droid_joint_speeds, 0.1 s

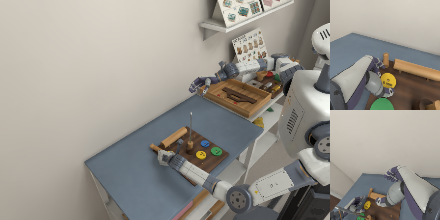R joints -33 74 27 129 46 -33 101, 509 -330 313, 48 69 -55, 82 -57 0, 68, tips 15 6 125, 21 88 126, 4 88 125, -12 89 122, -28 91 109. L joints 42 8 -55 56 65 -29 27, 645 -88 45, -11 -71 -69, -99 15 0, 45, tips 15 -6 124, 15 -88 125, 6 -44 74, -10 -40 66, -21 -39 59. Torso joints 857. Base. Camera 480 733 1009, 16 -77 -61, -99 -16 -5

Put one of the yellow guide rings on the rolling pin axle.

[0.00, 0.00, 0.00, 0.00, 0.00, 0.00, 0.00, 0.29, 0.000, 0.000, 0.000, 0.000, 0.000, 0.000, 0.000, 0.000, 0.000, 0.000, 0.000, 0.000, 0.000, 0.000, 0.000, -0.01, -0.06, 0.00, -0.12, 0.07, 0.06, -0.12, 0.53, 0.000, 0.000, 0.000, 0.000, 0.000, 0.000, 0.000, 0.000, 0.000, 0.000, 0.000, 0.000, 0.000, 0.000, 0.000, 0.000, 0.000, 0.000, 0.00]
